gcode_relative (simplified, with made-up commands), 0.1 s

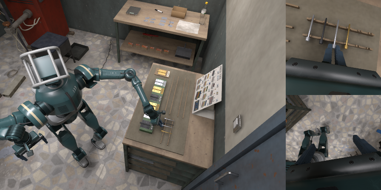R 257 -328 350, 0 0 -100, 0 -100 0, 110. L 649 383 49, 53 21 -82, 35 -94 -1, 10. Base. Camera 888 -287 1317, -33 51 -79, 80 60 5

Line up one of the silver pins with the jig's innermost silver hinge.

T2 G91 G1 X-21.5 Y-2.6 Z7.5 A0.0 B0.0 C0.0 S0.0
